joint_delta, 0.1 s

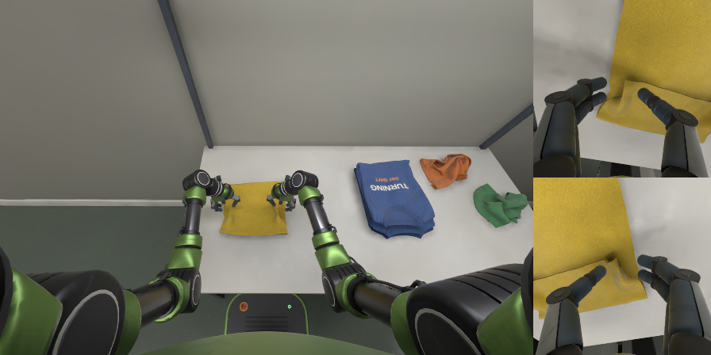R joints -12 7 83 38 -75 109, 516 -63 864, 0 0 -100, -21 -98 0, 43, tips 0 -31 146, 12 29 146, -12 29 146. L joints 3 6 85 40 -85 97, 514 176 864, 0 0 -100, 21 -98 0, 43, tips 0 31 146, 12 -29 147, -12 -29 146. Torso joints 747. Base. Head 0 57. Camera 102 0 1740, 54 0 -84, 0 -100 0

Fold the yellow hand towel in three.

R498513495473549586501t500500500i500500500m500500500 L495507503485559590501t500499500i500500500m500500500
